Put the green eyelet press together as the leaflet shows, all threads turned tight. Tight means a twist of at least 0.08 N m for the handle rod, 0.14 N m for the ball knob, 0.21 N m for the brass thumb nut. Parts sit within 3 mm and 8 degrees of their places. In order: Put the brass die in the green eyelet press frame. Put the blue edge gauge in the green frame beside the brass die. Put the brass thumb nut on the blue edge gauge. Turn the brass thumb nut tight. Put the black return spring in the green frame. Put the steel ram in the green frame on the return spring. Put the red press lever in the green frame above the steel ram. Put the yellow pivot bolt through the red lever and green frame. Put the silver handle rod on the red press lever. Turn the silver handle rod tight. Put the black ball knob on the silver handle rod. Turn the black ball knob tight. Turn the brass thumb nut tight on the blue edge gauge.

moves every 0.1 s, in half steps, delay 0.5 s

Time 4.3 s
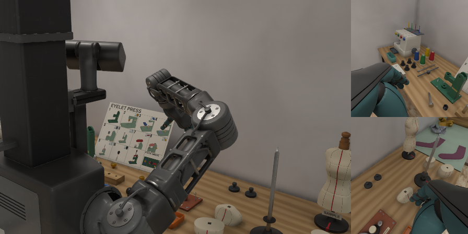C517 R505614574481588543590533471096t515488623i521606624m504606625r487607622e528575479 L357607594545583533565495424096t515512623i521394624m504394625r487393622e298612500

hold
R500496500 L500496500
R500488500e500488500 L500488500e500488500
R500476500e500476500 L500478500e500476500
R500464500e500464500 L500466500e501464498
R500456500e500458500 L500456500e499458502
R500446500e498452499 L500446500e500452506
R500448500e498454499 L500448500e501452504
R500454500e498456499 L500454500e499456502
R500458500e500458500 L500458500e499458502
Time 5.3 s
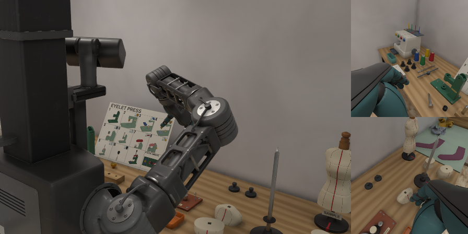C517 R505611574481588543590533471096t515488623i521606624m504606625r487607622e528572479 L357603594545583533565495424096t515512623i521394624m504394625r487393622e298609500

R500458500e500458500 L500456500e500458500
R499460502e500460500 L500460500e500458500
R500462500e500460500 L500462500e501460498
R500460500e500460500 L500460500e500460500
R500460500e500460500 L500460500e500460500
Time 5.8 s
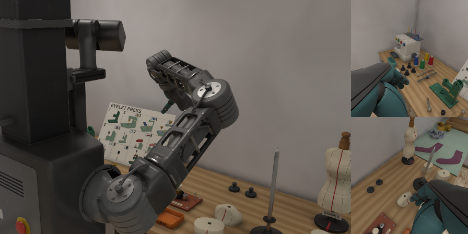C517 R505598574481588543590533471096t515488623i521606624m504606625r487607622e528561478 L357590594545583533565495424096t515512623i521394624m504394625r487393622e299598501

R500462500e502460501 L500462500e501460498
R500460500e500458500 L500458500e500458500
R500458500e500458500 L500458500e500458500
R500456500e500458500 L500458500e500458500
R500458500e500458500 L500458500e500458500
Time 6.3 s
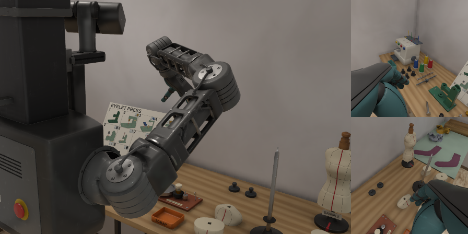C517 R505587574481588543590533471096t515488623i521606624m504606625r487607622e528550478 L357579594545583533565495424096t515512623i521394624m504394625r487393622e299587501

R500460500e500458500 L500458500e500458500
R500460500e500458500 L500460500e500458500
R498464499e502460501 L500464500e499460496
R500474500e504464501 L500474500e501464492
R500486500 L500486500e499478491
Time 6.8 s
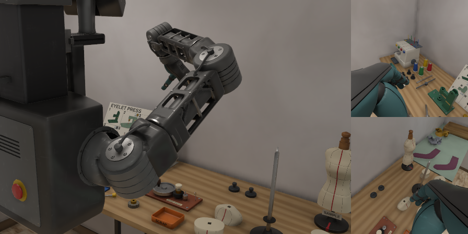C517 R505576574481588543590533471096t515488623i521606624m504606625r487607622e528539479 L357569594545583533565495424096t515512623i521394624m504394625r487393622e299576501

hold
hold
hold
hold
hold
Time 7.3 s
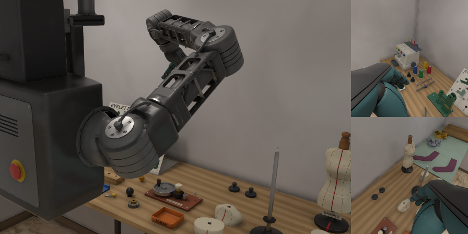C517 R505567574481588543590533471096t515488623i521606624m504606625r487607622e528528479 L357560594545583533565495424096t515512623i521394624m504394625r487393622e298565500

B500502498
B500507490
B500515479
B499524468
B498532458
B497540448
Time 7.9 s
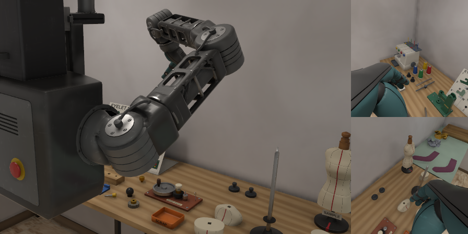C517 R505567574481588543590533471096t515488623i521606624m504606625r487607622e528528479 L357560594545583533565495424096t515512623i521394624m504394625r487393622e298564500

B496547440
B493553433
B489557427
B485560422
B481562419
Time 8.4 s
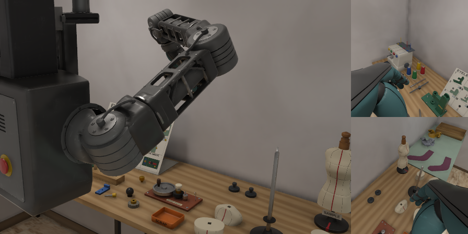C517 R507567571485588545587533463096t515488623i521606624m504606625r487607622e522528475 L362560605548583529558495419096t515512623i521394624m504394625r487393622e295564516

B477562418
B474561418
B471558419
B469553423
B468547428
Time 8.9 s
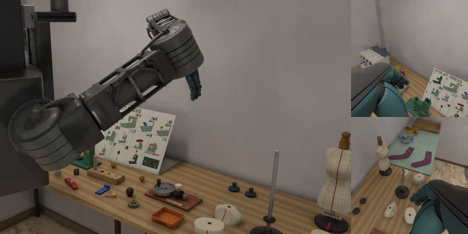C517 R509567560498588547573534441096t515488623i521606624m504606625r487607622e493528462 L378560632554583515533495406096t515512623i521394624m504394625r487393622e289564570

B469540434
B472534442
B475527451
B479521460
B484515470
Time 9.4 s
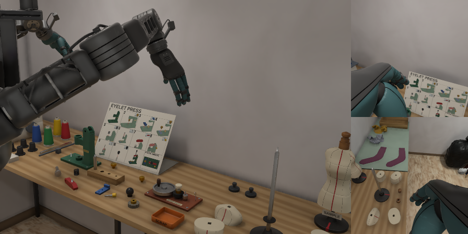C517 R501567544510588546555534424096t515488623i521606624m504606625r487607622e464528453 L394559648556583500507495400096t515512623i521394624m504394625r487393622e291564606

B490509481
hold
hold
hold
hold
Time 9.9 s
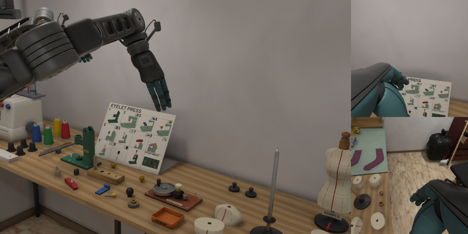C517 R490567528519588543538534414096t515488623i521606624m504606625r487607622e435527447 L406560652555583489487495401096t515512623i521394624m504394625r487393622e297564632

hold
hold
hold
Lm500501500
Li498500500m500515500r500508501
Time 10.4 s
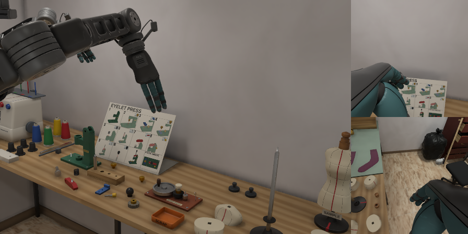C517 R488567525521588542536533413096t515488623i521606624m504606625r487607622e430527446 L408560651555583487484495401096t515512623i521394624m504394625r487393622e298564635

Li496500500m500547485r500538496
Li495500500m501556465r502563471
Li496500500m502544453r502555450
Lm502519463r503530453
Lr501506471
hold
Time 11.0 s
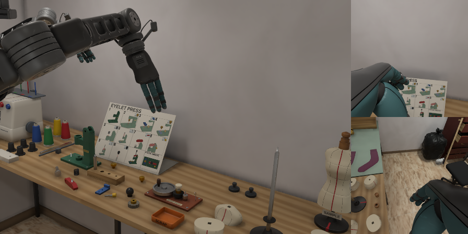C517 R488567525521588542536533413096t515488623i521606624m504606625r487607622e430527446 L408559651555583487484495401096t515512623i520394624m504402625r487398622e298564635

Lm500500498r500499495
Lm500500499
L507500498498500499500
L516500497497502497500
L529502495494502494500e508488507
